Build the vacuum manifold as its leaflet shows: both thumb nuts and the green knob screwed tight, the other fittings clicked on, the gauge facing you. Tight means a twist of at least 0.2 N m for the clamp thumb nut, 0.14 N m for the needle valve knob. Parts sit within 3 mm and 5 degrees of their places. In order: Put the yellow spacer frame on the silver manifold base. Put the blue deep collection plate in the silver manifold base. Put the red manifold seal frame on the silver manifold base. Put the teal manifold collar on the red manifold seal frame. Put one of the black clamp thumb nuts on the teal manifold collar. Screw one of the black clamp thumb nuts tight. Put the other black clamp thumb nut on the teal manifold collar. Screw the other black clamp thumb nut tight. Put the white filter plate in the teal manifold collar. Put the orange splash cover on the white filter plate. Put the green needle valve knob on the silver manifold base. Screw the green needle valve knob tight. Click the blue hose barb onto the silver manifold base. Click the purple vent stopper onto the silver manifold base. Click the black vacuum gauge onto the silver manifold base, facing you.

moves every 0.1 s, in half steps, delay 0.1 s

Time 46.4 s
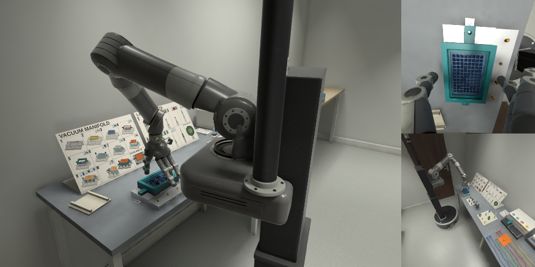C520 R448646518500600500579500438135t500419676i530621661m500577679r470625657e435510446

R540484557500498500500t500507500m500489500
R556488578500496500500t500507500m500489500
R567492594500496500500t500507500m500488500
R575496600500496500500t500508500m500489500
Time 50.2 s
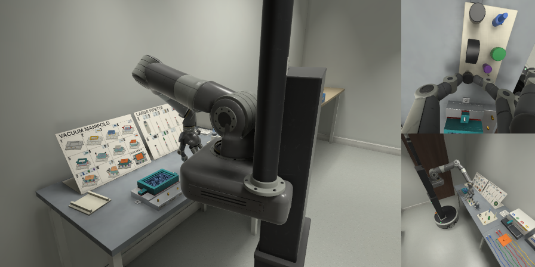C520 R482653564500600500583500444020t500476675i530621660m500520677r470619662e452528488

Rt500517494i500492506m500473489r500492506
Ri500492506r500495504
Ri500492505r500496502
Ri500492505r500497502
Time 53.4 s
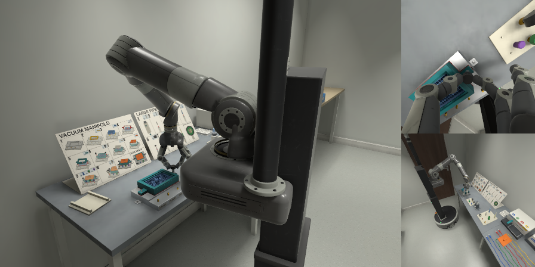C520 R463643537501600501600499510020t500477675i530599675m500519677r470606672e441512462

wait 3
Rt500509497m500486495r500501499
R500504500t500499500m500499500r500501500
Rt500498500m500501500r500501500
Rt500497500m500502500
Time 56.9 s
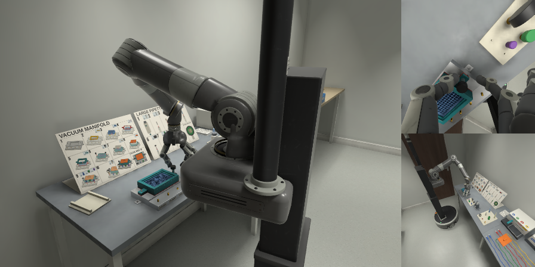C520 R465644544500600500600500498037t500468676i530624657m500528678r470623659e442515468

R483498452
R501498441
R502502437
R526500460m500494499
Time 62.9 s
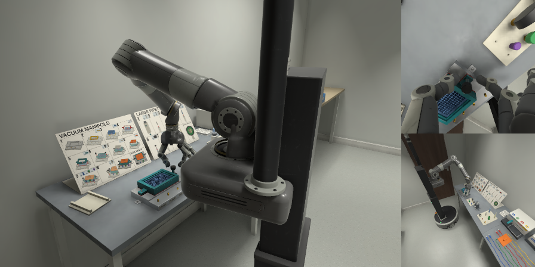C520 R462644543500600499600500498036t500470676i530624657m500529678r470623659e442515467

R499500443t500499500
R503500440m500495499e489482459
R526498460m500494499
R552500492m500498500
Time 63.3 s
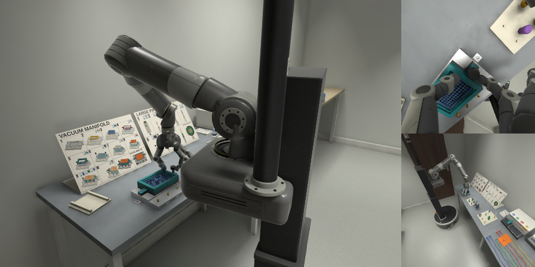C520 R460644532500600500600500499038t500469675i530624657m500530678r470623659e439512459

R546500527
R519500548
R501500559
R500500565t500505500
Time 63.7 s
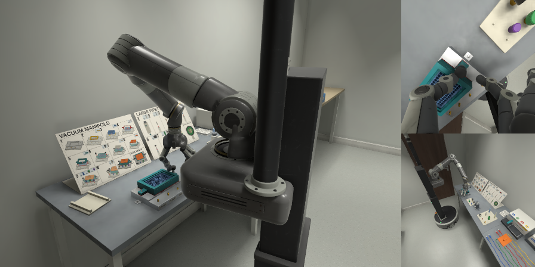C520 R467644534500600500600500500040t500465676i530624657m500528678r470623659e441511463

R478502543t500507499
R449500511
R454500473t500502500
R481500452t500500501
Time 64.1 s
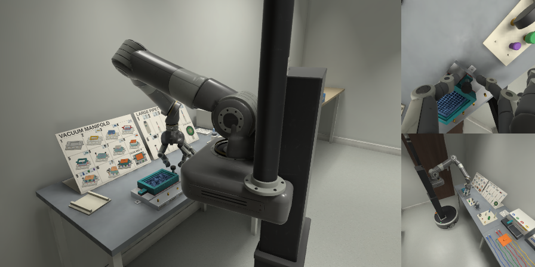C520 R462644543500600500600500498036t500469676i530624657m500528678r470623659e442515467

R499500443t500499500
R504500438
R526500460m500495499e497488481
R552500492
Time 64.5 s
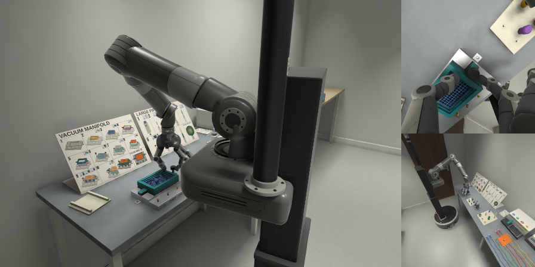C520 R460644532500600500600500499038t500469676i530624657m500530678r470623659e440511459

R544500527
R517498548m500501500
R503500560t500501500m500501500
R500502565
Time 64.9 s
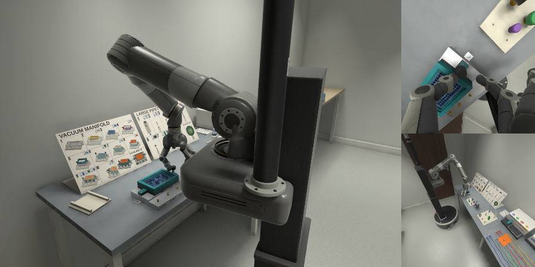C520 R466644534500600500600500500040t500465676i530624657m500528678r470623659e441512463

R478502543t500507499
R449500509
R455500471t500501500m500499500
R481500452
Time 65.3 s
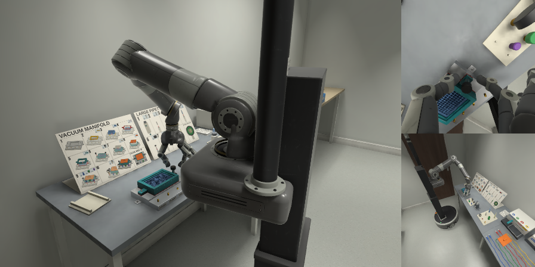C520 R462644543500600499600500498037t500469676i530624657m500529678r470623659e442515467

R501498443
R503500440
R526500462m500495499
R552500492
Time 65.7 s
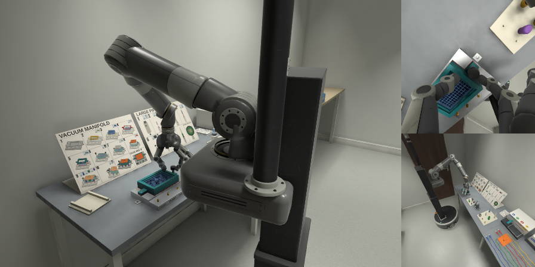C520 R460644532500600500600500499037t500469676i530624657m500530679r470623659e440511459

R544498525m500500499e509506528
R517500548m500501500
R501500559m500501500
R502502565t500504499
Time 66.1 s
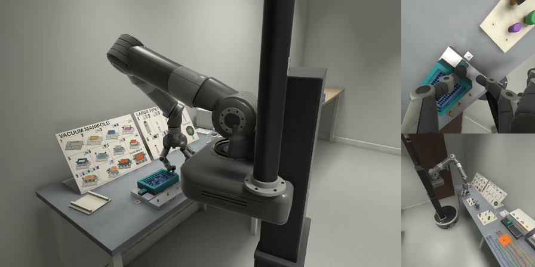C520 R466644534500600500600500500040t500466677i530624657m500528678r470623659e441512463

R480502543t500507498
R449500509500502500500t500504499
R452500473t500501500
R481500452
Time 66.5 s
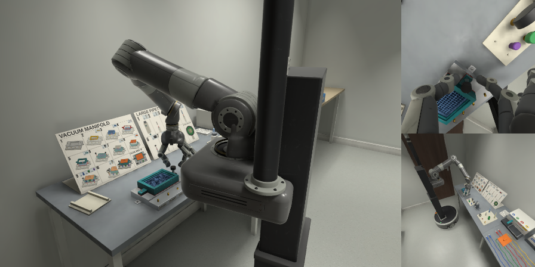C520 R462644543500600499600500498036t500470675i530624657m500529678r470623659e442515467

R501498443502500500500
R503500440m500495499
R526500462m500495499
R552500492m500498500
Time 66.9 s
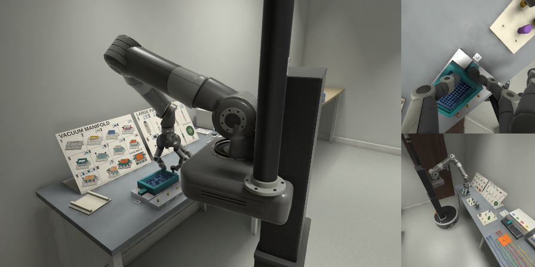C520 R460644532500600501600500498037t500469676i530624657m500530678r470623659e439511459

R546500525e509508528
R517500548
R501500559
R503500568
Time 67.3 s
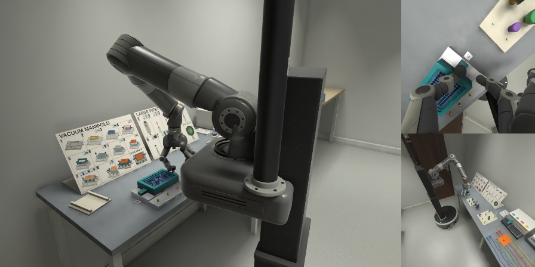C520 R466644534500600500600500499039t500466676i530624657m500528678r470623659e441512463

R498500540t500506499
R482500501t500505499
R475500471t500502500
R485500462500496500500
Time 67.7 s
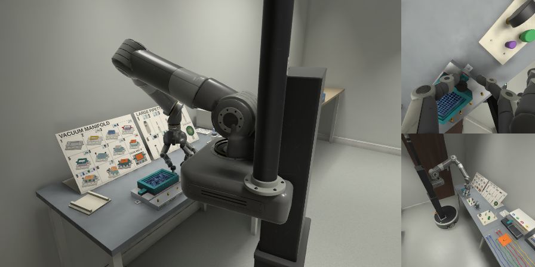C520 R465644542500600500600500498036t500469676i530624657m500528678r470623659e442515467

R497500475500472500500t500499500
R500500492500450500500
R498500498500462500500
R500500500500486500500
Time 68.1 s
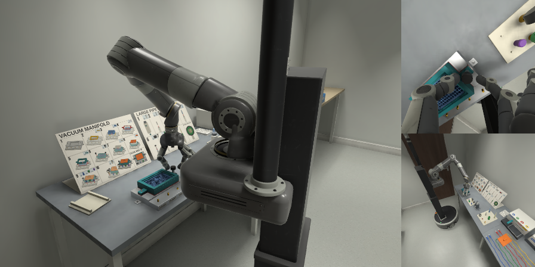C520 R463644537500600500598500518036t500469676i530624657m500528678r470623659e441513463

hold
hold
hold
Rt500509500m500492500r500502498
R500500502t500504499i500500501m500494499r500501499
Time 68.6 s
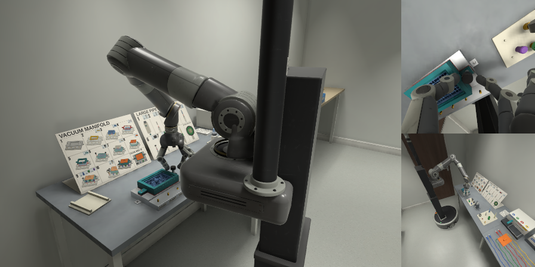C520 R463644537500600500597500524036t500469676i530624657m500528678r470623659e441512463

Rt500516495i500495504m500477492r500499501
R500500500t500501500i500499500m500495500r500502498
Rt500503500m500498500
Rt500516494i500503498m500477490r500499500
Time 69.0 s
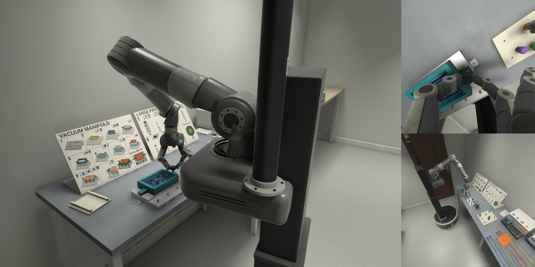C520 R463644537500600500597500524021t500475675i530619662m500519677r470622660e441513464

R500500500498498500500t500530486i500499501m500459476r500496503
R500500500t500535482i500495504m500452469r500494505
R500500500500500500500i500492506m500453470r500495504
R500498500500508500500t500534483i500492506m500452470r500496503
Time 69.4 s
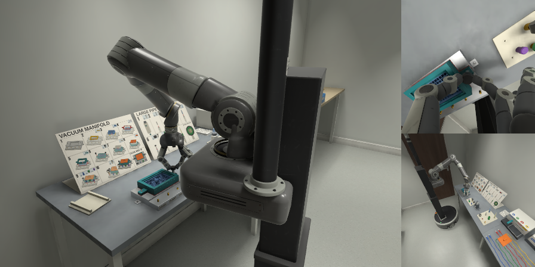C520 R463644537500600499597500525018t500477675i530618663m500518676r470615666e441513464

R500498498500542500500i500494504r500496503
R500498498500578500500i500494504r500496503
R500498498502594500500e497504495
R500498498502598502500i500495503
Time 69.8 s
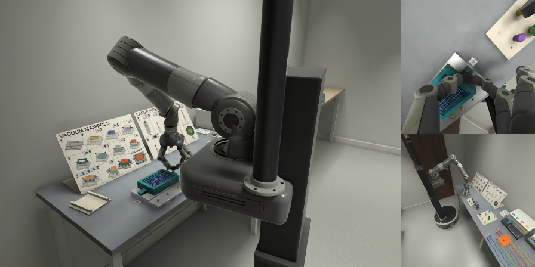C520 R463644537501600500600499494018t500477675i530609669m500518676r470610669e441513464

R500498500500598502500
R500498500500598500500
R500498500500598500500i500497502
R500498500500600500500e496504497
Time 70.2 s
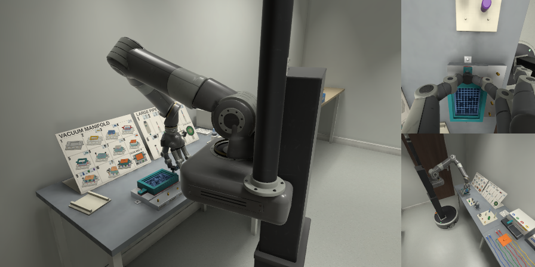C520 R463644537500600500570500428018t500477675i530605672m500518676r470609670e440513463

R500498500500588500500
R500498500500550500500
Ri500501499
hold
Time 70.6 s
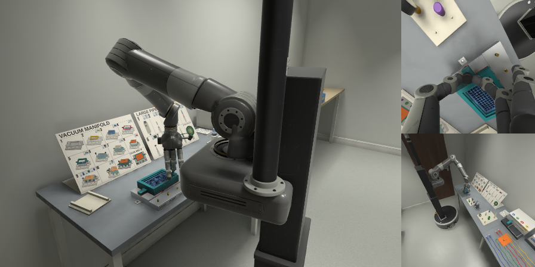C520 R463644537500600500519500402018t500477675i530602674m500518676r470609670e440514463

Ri500500499
Ri500498501
Ri500496502
R502496500i500495502
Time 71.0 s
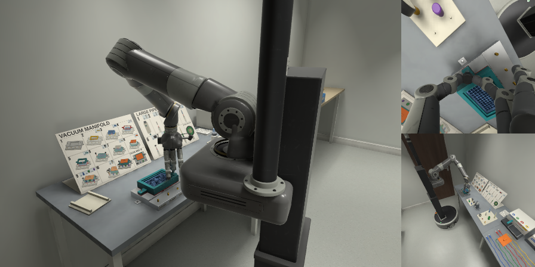C520 R463644537500600499519499402018t500477675i530602673m500518676r470609670e440514463

hold
Ri500497501
Ri500497501
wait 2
R502496500502544500500
R502496500502582500500
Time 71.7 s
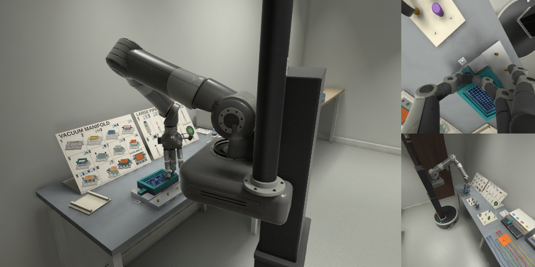C520 R463644537500600499515499401018t500477675i530595676m500518676r470609670e440514463

R502496500500566500500
R502496500500528500500
hold
hold
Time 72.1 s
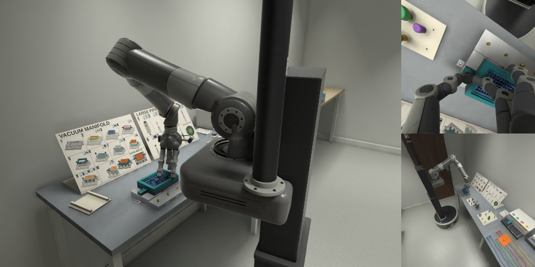C520 R463644537500600500479500402019t500477675i530595676m500519676r470609670e440514463

R502496500500546500500
R502496500500588500500
R504496499502602500500e495504493
R505496497502602500500
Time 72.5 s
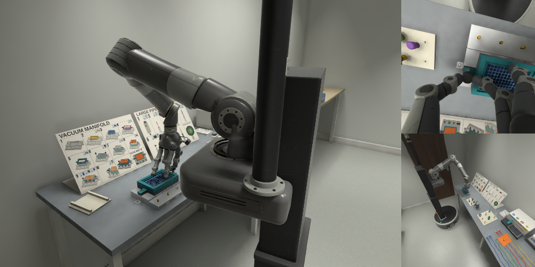C520 R462644537500600499443499418018t500477675i530595676m500519676r470609670e440514463

R502498498500576500500
R507498495498536498500
hold
hold
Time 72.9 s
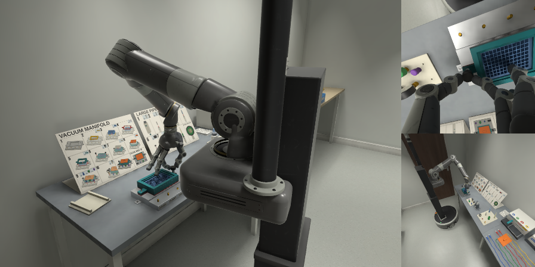C520 R462644538499600500414500449017t500478674i530594676m500518676r470609670e440514463

Rt500531484m500454471
R508498491t500516494m500476489
R505498493t500499500m500499500
Rt500498500m500501500
Rt500497500m500502500
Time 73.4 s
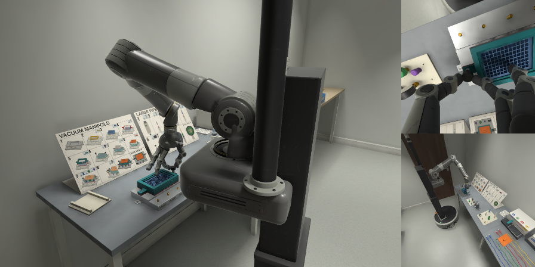C520 R462644538500600500414500449019t500477675i530594676m500519677r470609670e440515463

R503500494500502500500t500497500m500502500
Rt500495500i500510495m500505500r500505496
Ri500517491m500507500r500508494
R500500500t500497501i500517490m500505501r500509493
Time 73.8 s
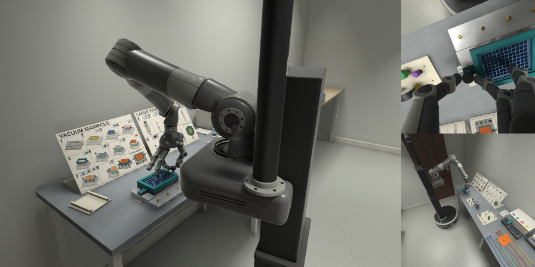C520 R463644537500600500413500450027t500473675i530597675m500523677r470609669e440514462

Ri500516490r500511491
Ri500513491
Ri500510492r500506495
R500502500r500503497
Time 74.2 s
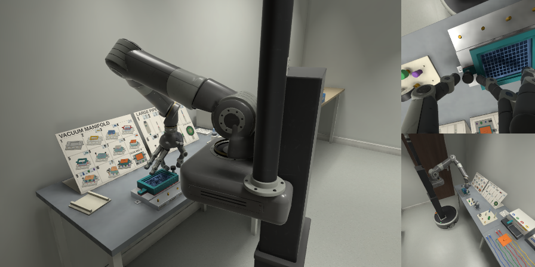C520 R463644537500600500413500450036t500470676i530619662m500528678r470621660e440514462

Ri500503497
Ri500505496r500500499
hold
Ri500503497r500503497
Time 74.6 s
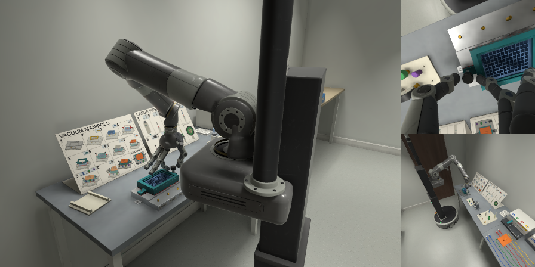C520 R463644537500600500413500450036t500470676i530622659m500528678r470620661e440514462

R500494500t500499500m500501500r500503497
R500484500r500503497
R503476505500496500500r500503497
R510470512500490500500r500503497
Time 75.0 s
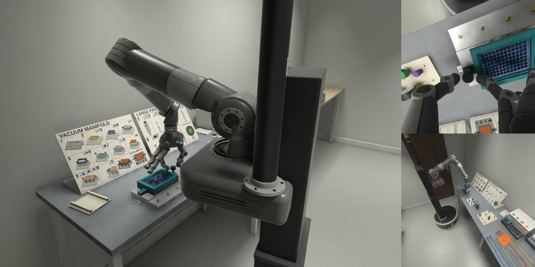C520 R463643537500600500413500450037t500469676i530625657m500529678r470618663e440513462

R523468531500478500500r500503497
R537472550500462500500r500504496
R554480571500448500500
R565486588500434500500r500506495
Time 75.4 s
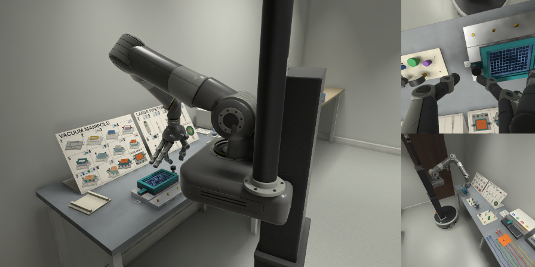C520 R467636544500600500423500436037t500469676i530625657m500529678r470615665e443511466

R573494597500426500500
R576500600500424500500
R575506600502426500500r500505496e555540584
R569514595502430500500r500505496
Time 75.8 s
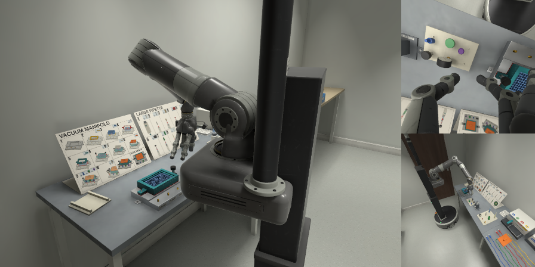C520 R483634564500600499467499406037t500469676i530625657m500529678r470618663e454515484

R561522583502436500500r500505496
R554526571502446500500r500504496
R540530555502458500500
R527534538504470501500
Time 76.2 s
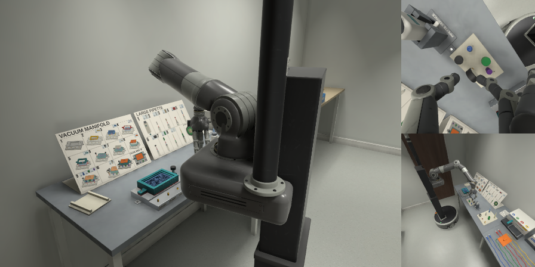C520 R497639583500600499516499401037t500469676i530625657m500529678r470623659e467525500

R516532523504482501500
R506524511502492500500
R502514502
hold
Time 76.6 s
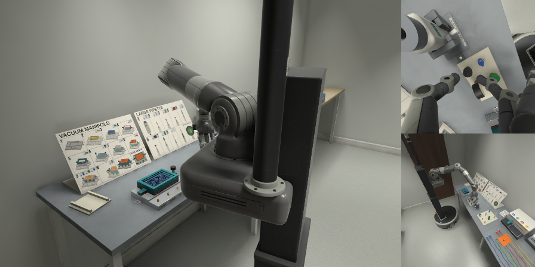C520 R502645589500600500531500405037t500469676i530625657m500529678r470624657e472532506

hold
hold
hold
R498508500
